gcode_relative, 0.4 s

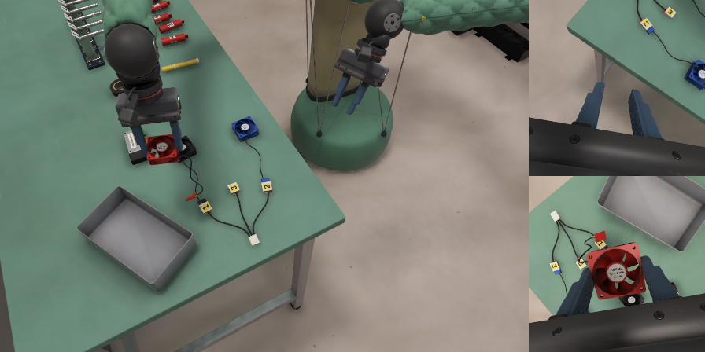R 670 -850 1080, 23 -4 -97, -18 -98 0, 59. L 634 -414 1007, 31 -50 -81, -85 -53 0, 33. Camera 1213 -788 1720, -53 15 -84, 32 95 -3

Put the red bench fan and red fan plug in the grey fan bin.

T1 G91 G1 X35.0 Y-85.1 Z4.9 A0.3 B0.0 C-2.4 S49.3
